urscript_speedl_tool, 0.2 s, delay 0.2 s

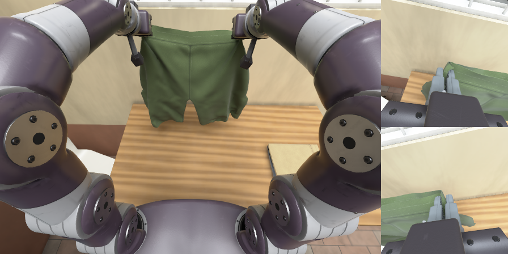R 158 237 541, 0 54 84, 100 0 -1, 9. L -150 231 546, 0 54 84, 100 1 0, 8. Base. Camera 1605, 0 80 60, 100 0 0

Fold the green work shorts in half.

speedl(in_tool([-0.002, 0.000, -0.013, 0.00, 0.01, 0.00]), a=5) # right
rq_move(240) # right
speedl(in_tool([-0.002, 0.000, -0.014, 0.00, 0.01, 0.00]), a=5) # left
rq_move(242) # left
set_base([0.000, 0.000, 0.00])
